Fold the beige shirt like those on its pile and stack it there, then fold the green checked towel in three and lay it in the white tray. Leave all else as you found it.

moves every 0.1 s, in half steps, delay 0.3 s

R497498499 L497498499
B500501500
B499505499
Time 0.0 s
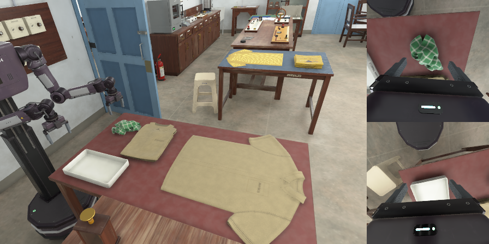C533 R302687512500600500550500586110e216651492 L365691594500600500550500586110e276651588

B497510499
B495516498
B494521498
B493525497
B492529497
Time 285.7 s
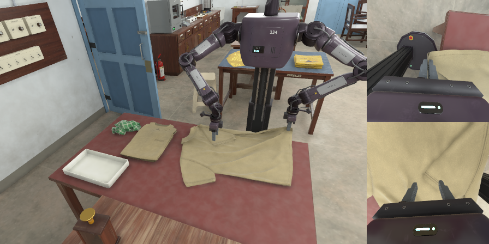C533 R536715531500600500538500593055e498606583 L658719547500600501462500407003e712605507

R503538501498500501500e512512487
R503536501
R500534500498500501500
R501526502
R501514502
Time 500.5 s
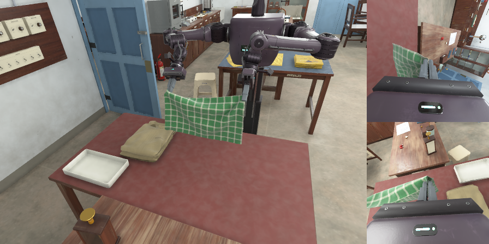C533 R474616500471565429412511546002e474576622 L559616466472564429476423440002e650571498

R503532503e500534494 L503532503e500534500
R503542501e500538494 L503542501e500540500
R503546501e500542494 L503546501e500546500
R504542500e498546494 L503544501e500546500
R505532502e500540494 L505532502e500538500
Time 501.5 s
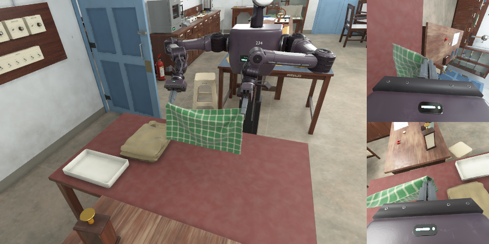C533 R474635500471565429412511546002e474593622 L559635466471564429476423440002e650590498

R503534501e498538494 L503534503e500538500
R504526500e498532494 L503528501e500532500
R505518502e498524494 L503518501e500522500
R503514503e498518494 L505516502e500520500
R503524501e498528494 L505526502e500528500
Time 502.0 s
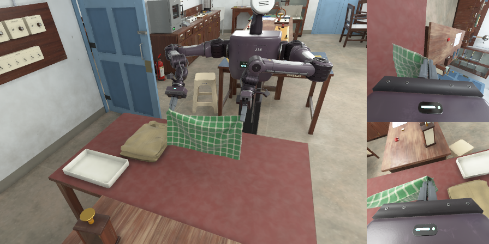C533 R474644500471565429412511546002e474602622 L559644466471564429476423440002e650599498

R503526501e498534494 L503526503e497530499
R503528501e500532494 L503526501e497530499
R503528501e498534494 L503530501e500534500
R503530501e498534494 L503530501e500534500
R503522501e498530494 L503522503e497528499
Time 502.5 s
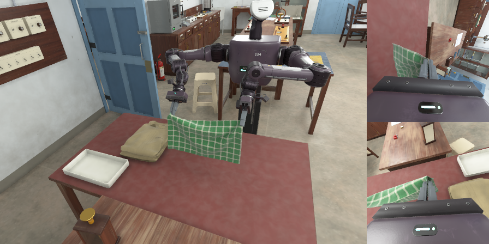C533 R474651500471565429412511546002e474610622 L559651466472564429476424440002e650606498

R503508501e497522492 L503510503e497518499
hold
hold
hold
hold
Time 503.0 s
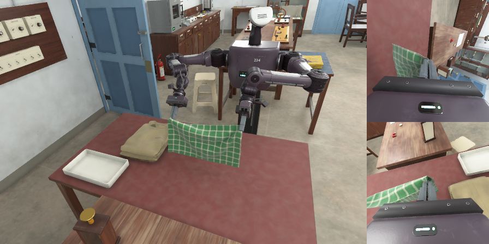C533 R474656500471565429412511546002e474616622 L559656466471564429476423440002e650612498

hold
R507518512504498500500 L509518512502500499500e502498499
R511538524511496500500 L516538520506502498500e511494500
R512544527513496500500 L517546523508502497500e508490499
R513544525513498500500 L517544523508500497500e502490499
R511542524513498500500 L517542522508500497500e503486501
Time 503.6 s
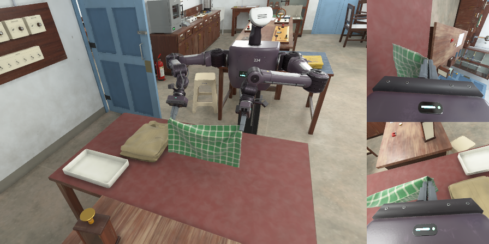C533 R475659502472566431411510545002e474616623 L560659467472565430475424439002e651611498

R512542526513496500500 L517544523508500497500e500488500
R514540531508496499500 L517540528506500498500e499488503
R515536535506498500500 L517536534506502498500e496486501
R516534537506500500500 L518534536506500498500e490482502
R517532534506500498500 L517534534506500498500e488480502
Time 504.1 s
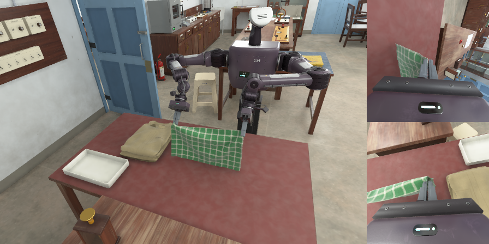C533 R477672508475574438410505543002e475617625 L564672473473571435473429434002e652607498

R515536535506500498500 L517536534506500498500e484488502
R515536535506498498500 L517536534506500498500e488490502
R515534535 L517536534506500498500e487502500
R517536534506500500500 L518536536506500498500e491514499
R516534537506500500500 L519534540506500498500e491516499
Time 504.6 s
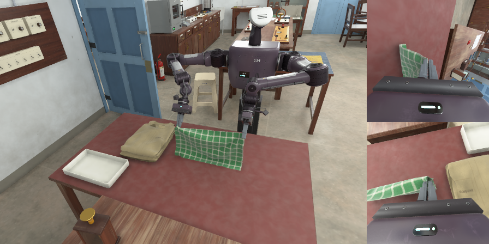C533 R481682518476578442410504543002e476617631 L568682483474574438472433431002e649603498

R518534538506498498500 L518534538506500498500e485504501
R517534541506498498500 L517536541506500498500e474494503
R519536540508498497500 L517534541505500496500e480502503
R517534541508500497500 L519534540505500496500e484512502
R519534540506500500500 L519536540506500498500
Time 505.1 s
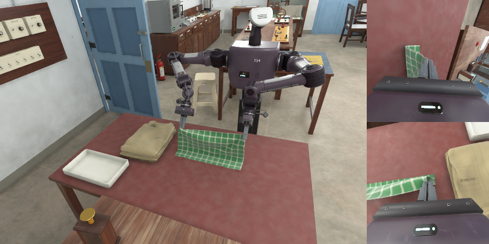C533 R485692528478581446409504542002e477616636 L572692493476578442471437428002e644604499

R518534538506498500500 L519536540506500498500
R517536541506498498500 L519536540506500498500
R519536540508500497500 L519534540506500498500
R519534540506500498500 L519534540506500498500
R517534541506500498500 L519536540506500498500
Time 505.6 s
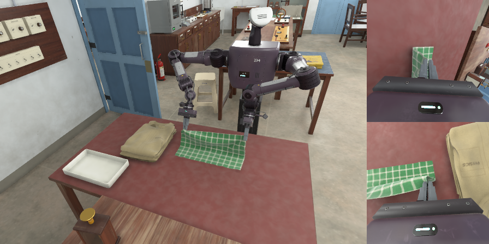C533 R489702539480585451409502541002e478615640 L576702504478581446469442425002e640609499

R517534541506498500500 L519536540506500498500
R519534540508498499500 L519534540506500498500
R516534539508498497500 L517534541506500498500
R517536541506500498500 L517536541506500498500e481524507
R517534541506500498500 L518536538506500498500
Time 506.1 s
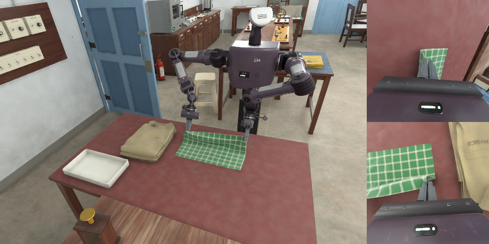C533 R493713550482588457409501541002e479614642 L581713514480584451468447422002e636617500

R520532542506500498500 L519534540506500498500
R520530542506500498500 L520532542504500499500
R520530542506498498500 L520532544504500499500
R518528538506500498500 L519530540504500499500
R511516524504500499500 L512518526
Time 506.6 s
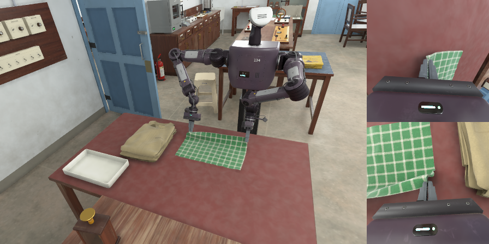C533 R498723561484591462409501541002e479613643 L585723525481587455467451419002e631626502

R505504509 L505504509502500499500
hold
hold
hold
hold
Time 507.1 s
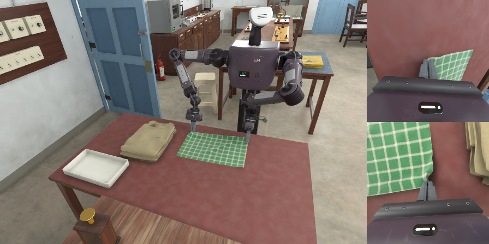C533 R500727567486593465408501540002e480614644 L588728532482588457466453418002e630630503

R502498499
R504498499 L502500499
hold
hold
hold
R503500501501500502523
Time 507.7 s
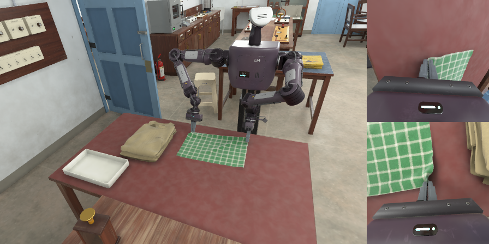C533 R501727567486593465408501540002e479614643 L588728532482588457467453418002e630630503

hold
hold
hold
hold
hold
R501496502500500500505
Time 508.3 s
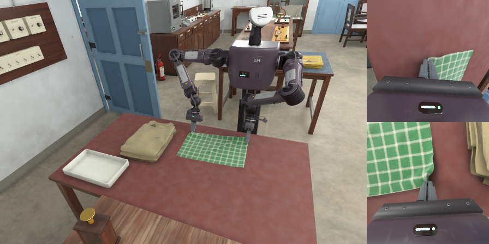C533 R501728567485593465408501540013e479614643 L588728531482588457467453418002e630630503

R497490503
R502476493500500500505
R511456472502500499500
R517442460504500499505
R520440456506500498500
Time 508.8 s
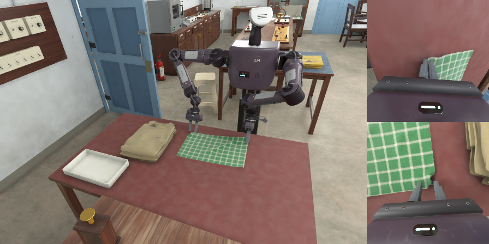C533 R500726567485593465409501540035e480613644 L588728531482588457467453418002e630630503

R525452452506500498500
R535474444506500498500
R542490440506500498500
R545494438506500498500e488542398
R547494438506500498500
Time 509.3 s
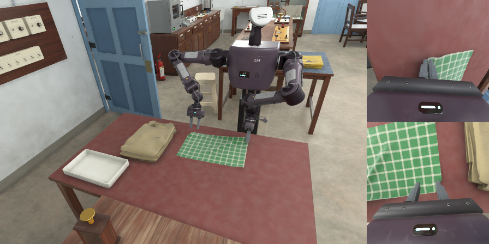C533 R507713554487594469408501540040e477619634 L588728532482588457467453418002e630630503

R547494438506500500500
R548494440506502500500
R545494438506502498500
R545494438508500497500e520504403
R546494440508498497500e525478399
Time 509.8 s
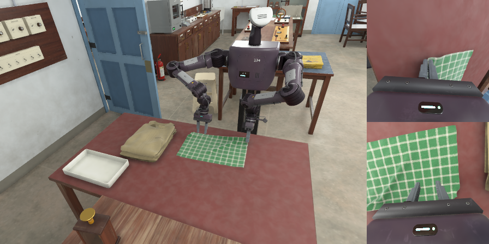C533 R518712538489596474408500540040e476630605 L588728531482588457467453418002e630630503

R545492438506500498500e530470403
R545492438506500498500e534472413
R546494440506500498500e538466418
R546494440506500498500e547462419
R549498441504500499500e553474425
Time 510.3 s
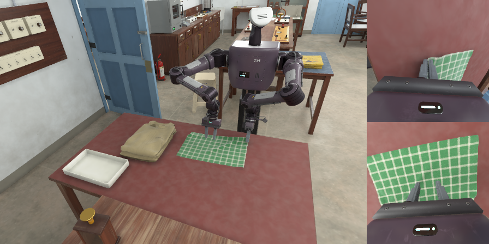C533 R530710520491598481409500541040e484625579 L588728531482588457467453418002e630630503

R554510444504498499500e555496435
R559518446506498498500
R560520448506498498500
R560522448505498496500
R560522448505498496500
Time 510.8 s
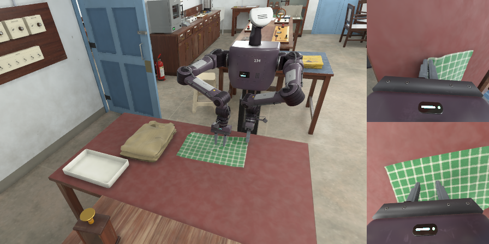C533 R543712504493599486408499540040e499621559 L588728531482588457467453418002e630630503

R558520449504498499500
R558520449504498499500
R557520447506498498500
R557520447506498498500
R545514460
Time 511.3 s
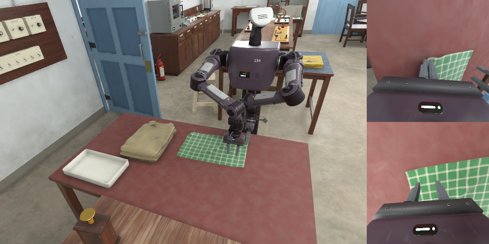C533 R561719487496600492408500538040e521626547 L588728531482588457467453418002e630630503

R522504483
hold
R495498504
hold
hold
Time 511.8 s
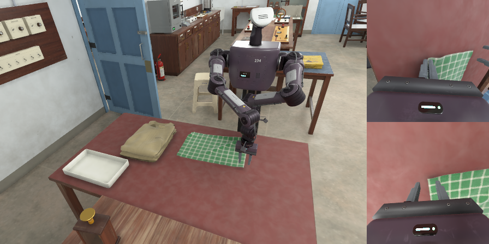C533 R571722478497600495407499537040e538628542 L588728531482588457467453418002e630630503

hold
R498498505
hold
hold
hold
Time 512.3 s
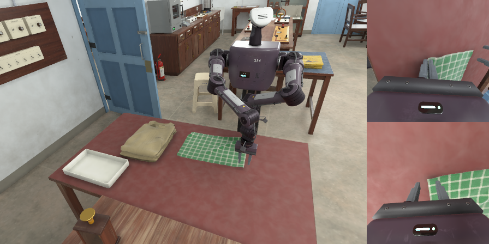C533 R571722479497600495407499537040e538628542 L588728531482588457467453418002e630630503

hold
R502508506
R503518509500498500500
R502520512500496500500
R502518510500496500500
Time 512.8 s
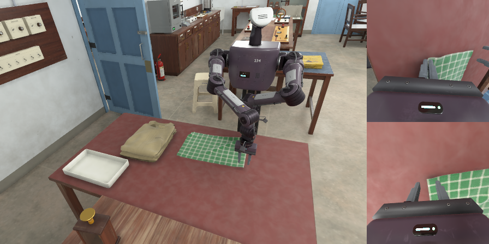C533 R571723479497600495407499537040e538628542 L588728531482588457467453418002e630630503

R502518510
R503518509500498500500
R501516508500498500500
R500512504
R499512503
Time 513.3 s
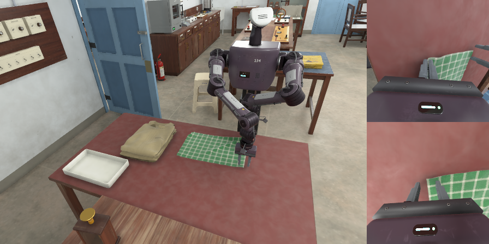C533 R571729481497600495406499535040e538631543 L588728531482588457467453418002e630630503

R501512504
hold
hold
hold
R500508504501500502500
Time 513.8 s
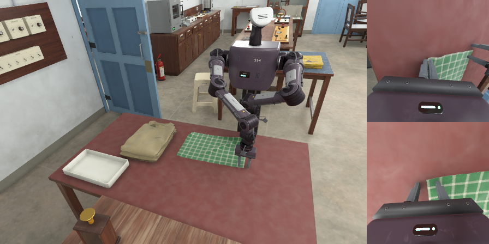C533 R571731481497600495406499534040e540633543 L588728532482588457467453418002e630630503

R500506504501500504495
hold
hold
hold
hold
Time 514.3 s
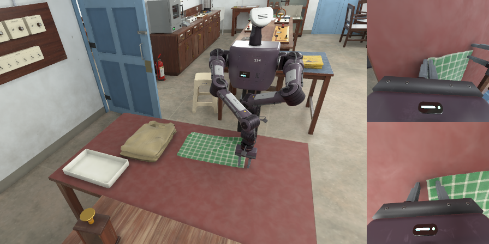C533 R571731481495600496406497534040e542633543 L588728531482588457467453418002e630630503

R500506504
R500506504500500500494
R498506505
R494508507500500500494
R492508507
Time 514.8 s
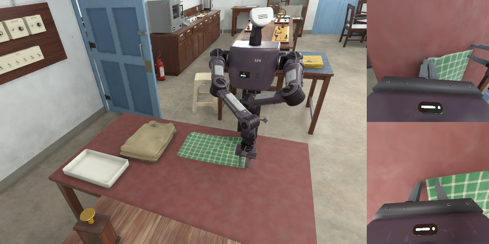C533 R572731481495600496406497534031e542633543 L588728531482588457467453418002e630630503

R494508507500500500495
R492508507
R494508507500500500492
R492508507
R494508507500500500493
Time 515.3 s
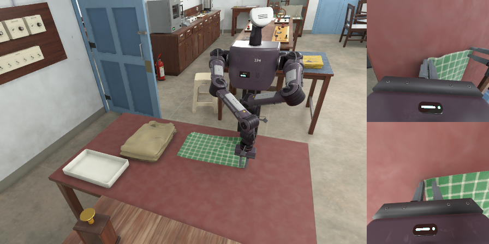C533 R570731481495600496406497534020e541633543 L588728531482588457467453418002e630630503

R492508507
R494508507499500498497
R492508507
R490508508
R488508509
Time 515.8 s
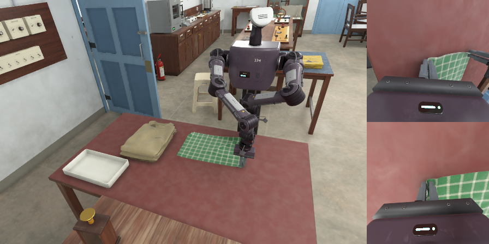C533 R569731482495600496406497534003e539632543 L588728531482588457467453418002e630630503

R486508509
R488508509501502502490
hold
hold
hold
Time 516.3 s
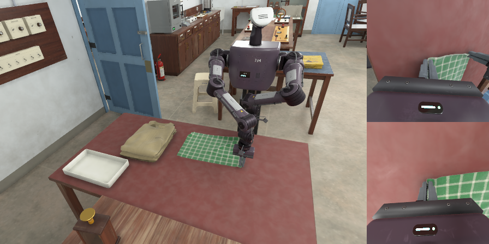C533 R568731482496600496406498534002e537632543 L588728531482588457467453418002e630630503

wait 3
R491500505
R492492507
R496482506
R499476503 L500498504
R501472502
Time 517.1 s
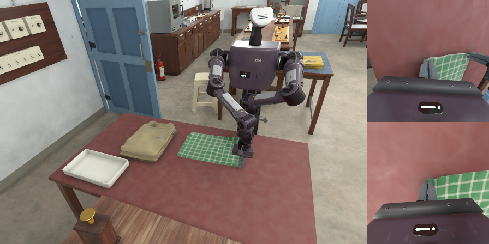C533 R567730483495600496406497535002e536632544 L588728531482588457467453418002e630630503

R501472504
hold
R499494503
hold
hold
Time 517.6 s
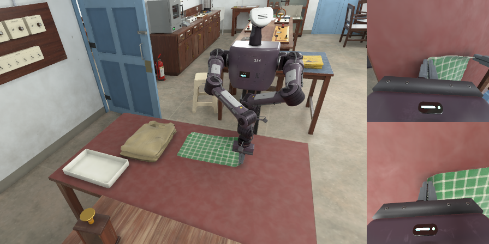C533 R567725483495600496406497535002e534629543 L588728531482588457467453418002e629631504

R485474501492506501500 L490468495497504499500e476452498
R470450498485512501500 L483436487495508498500e456408503
R461442499483514500500 L478424487492510496500e460400506
R462444501483516500500 L478428487492510495500e465400515
R465444502483516500500e449470519 L482434485492512495500e473398520
R462444501484516502500e452470520 L486442484491514493500e477404525
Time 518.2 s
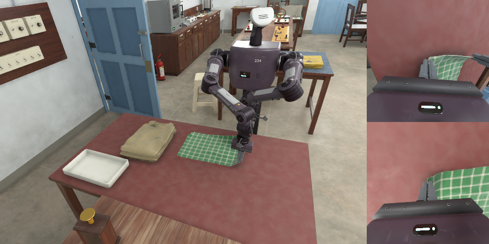C533 R562716482494599488409499541002e523625545 L585717529481587455462451422002e622615504

R462444501484518502500e455476523 L487446481491516493500e487414528
R463446503483518500500 L484446480489516493500
R460446502483516500500 L485444482489514493500e511446513
R460446502484516502500e466468523 L487446481489514493500e506436523
R460446502484518502500e472456521 L485446482489516493500e512440521
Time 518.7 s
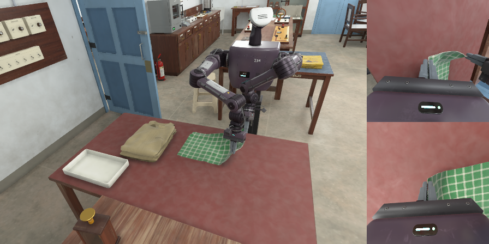C533 R552702482490596474416506554002e508617552 L581702524480584450450447431002e617591511

R462444501483518500500e472464523 L485446482489516493500e521454511
R462444501483516500500 L487446481489514493500e526462507
R462446501484516502500 L486446480489514493500e528464507
R465448502484518497500e476478526 L487446475488516492500
R471446502483518494500e478464527 L489446470488516490500
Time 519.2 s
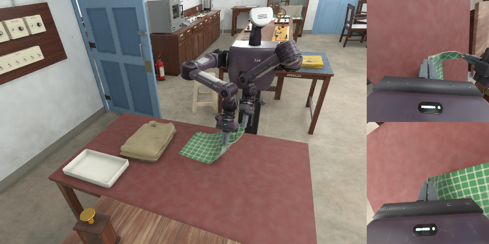C533 R541687482485591460426516565002e499608560 L576687518478580445438445445002e620576516

R474446503483518494500e479468529 L491446469486516490500
R474446505485518493500e479482529 L491446469486516490500
R474446503485518493500e479490529 L491448469488516490500
R471448502483518494500e481488528 L490448467488516490500
R473446502482518492500 L490446467486516490500
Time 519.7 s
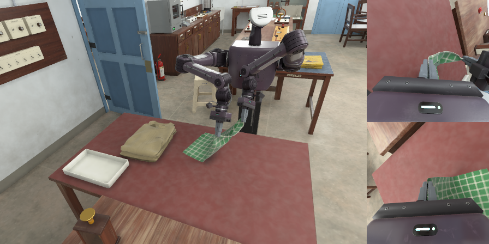C533 R532673482481584449439530573002e492601568 L573672510476576439425446462002e629567518

R474446503484518491500 L491446469487516488500
R472446504485518493500 L491446469487516488500
R474446503483518494500 L491446469486518490500
R474448503483520494500e491482522 L491448469488518490500
R476448505485518493500e494468525 L492448467488516490500
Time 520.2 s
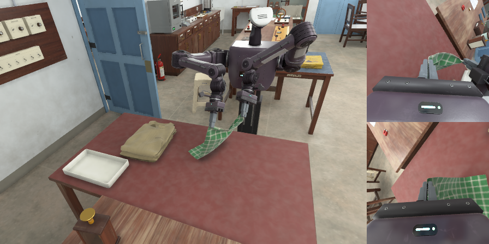C533 R523658482478577440455546576002e487598576 L569658501474571434415451480002e638561521

R483452506485518488500e494478524 L494454466487516488500
R493460509484518487500e491494521 L493460464486516484500
R495464510486516484500e492498518 L492464462487516483500
R495462508486516484500 L493464464487516483500
R495464510486518484500 L493464464487516483500e514502497
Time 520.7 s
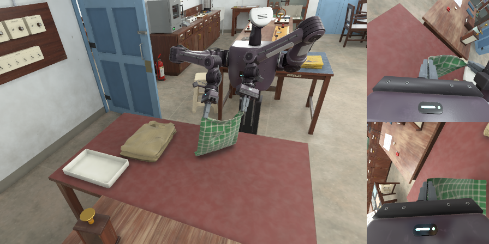C533 R517644483473569433474561574002e484593583 L566644491471566431408461500002e645557523

R495464510486518484500e497488516 L493462464486516484500
R495462510486516486500e499478520 L495462463486516484500
R496462512486516486500e499484515 L495462463487518483500
R498464511486516484500e499492513 L494464466487518483500
R495464510486516484500e499488515 L493464464487516483500
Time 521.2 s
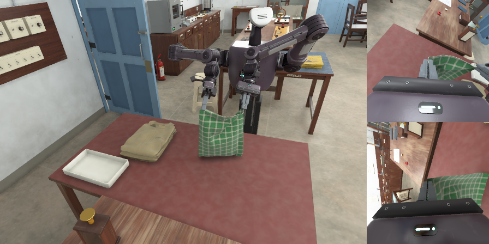C533 R514635486472564428496574567002e483589589 L564634481471562427404478519002e649556524

R493462509486518484500e502480516 L493462464487516483500
R495464510486516486500e502482512 L495466468488516485500
R500478506491510493500 L499480481493510492500
L502490495497502497500
R503498501500500500500
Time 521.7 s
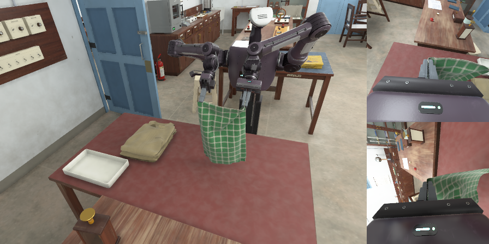C533 R512625488470558425518581556002e483585594 L561624470469558425407497536002e651554526

hold
hold
hold
hold
hold
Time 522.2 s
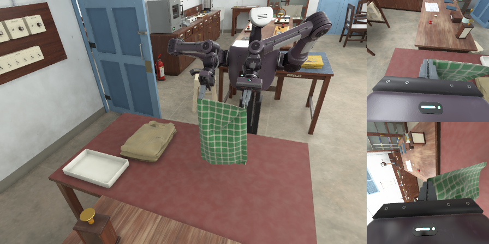C533 R512623489469557424521582553002e483585594 L561623468469558424407500538002e651554526

hold
hold
hold
hold
hold
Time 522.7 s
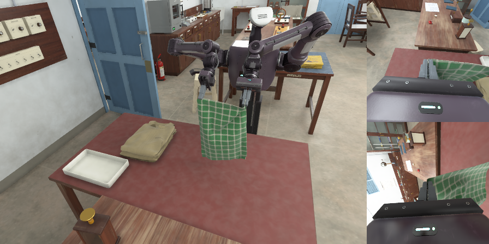C533 R512623489469557424521582553002e482585594 L561623468469557424407500538002e651554526

hold
hold
hold
hold
hold
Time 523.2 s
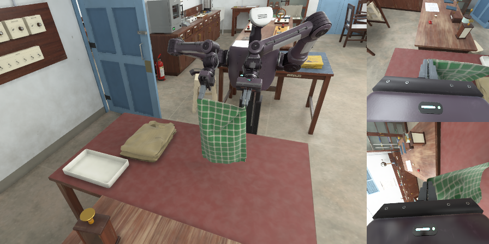C533 R512623489469557424521582553002e483585594 L561623468469557424407500538002e651554526

hold
hold
hold
hold
hold
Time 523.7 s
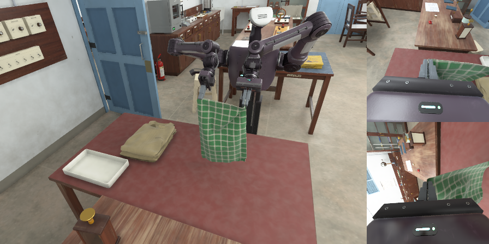C533 R512623489469557424521582553002e483585594 L561623468469557424407500538002e651554526

hold
hold
hold
hold
hold
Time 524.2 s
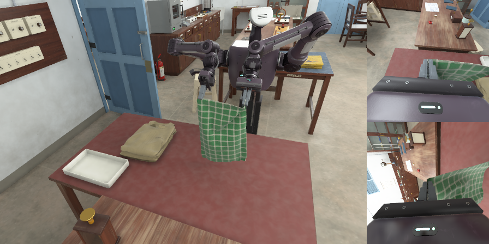C533 R512623489469557424521582553002e483585594 L561623468469557424407500538002e651554526

hold
hold
hold
hold
hold
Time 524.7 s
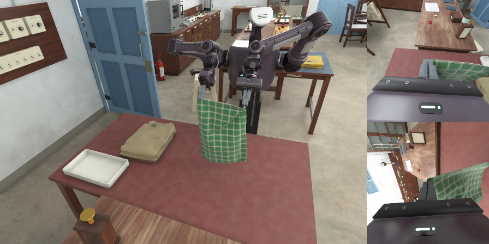C533 R512623489469557424521582553002e483585594 L561623468469557424407500538002e651554526

hold
hold
hold
hold
hold
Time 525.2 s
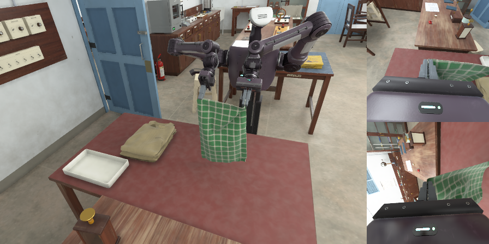C533 R512623489469557424521582553002e483585594 L561623468469557424407500538002e651554526

hold
R504520505502500499500 L503522503502500499500
R505542507506500498500 L506544504506500498500
R502550506505500496500 L507552506506500498500
R503550509507500495500 L505548509506502498500
R510546522509500497500 L510544522509502497500
R517540534509500497500e500502500 L519540534511500496500
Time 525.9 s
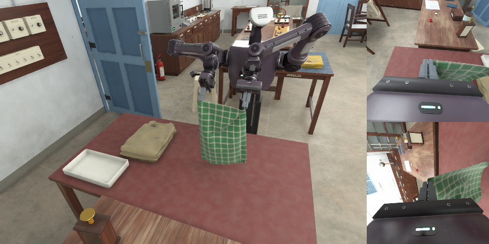C533 R512631489470560426522580556002e482588593 L561630469470560426407500538002e650556523

R520538542511500496500e502492506 L522540541511500494500
R518538542511500496500e504488505 L520538542511500494500
R517540541511502496500e501494502 L519538540511498496500
R516540539513500495500e503494501 L518540538513498495500
R516540539513500495500e503490503 L518542538512500493500
